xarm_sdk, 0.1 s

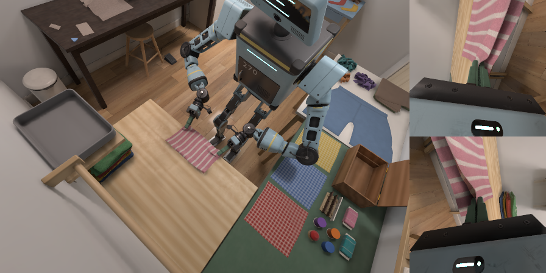R 465 -121 780, 88 31 -36, 37 3 93, 2. L 446 121 778, 92 -15 -36, -37 -5 -93, 2. Base. Camera 879 252 1709, -42 -24 -87, -70 70 14
right.set_servo_cartesian([465.3, -121.1, 780.5, 111.4, -5.3, 107.2])
right.set_gripper_position(15)
left.set_servo_cartesian([445.8, 121.2, 777.6, -111.3, -5.9, -96.9])
left.set_gripper_position(15)
base.move(0.0, 0.0, 0.0)

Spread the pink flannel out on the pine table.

right.set_servo_cartesian([466.3, -121.0, 782.2, 111.0, -5.3, 107.2])
right.set_gripper_position(131)
left.set_servo_cartesian([447.1, 121.4, 779.6, -111.5, -6.0, -96.8])
left.set_gripper_position(131)
